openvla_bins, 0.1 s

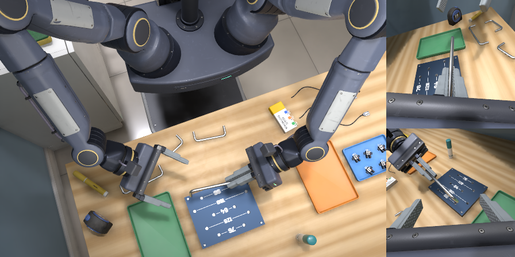R -47 134 784, 79 42 44, -38 91 -19, 105. L 101 141 836, -80 47 37, -22 -80 56, 7. Camera 1662, 0 -27 -96

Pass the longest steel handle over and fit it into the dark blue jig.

126 129 129 124 128 130 255 129 134 130 141 124 125 1
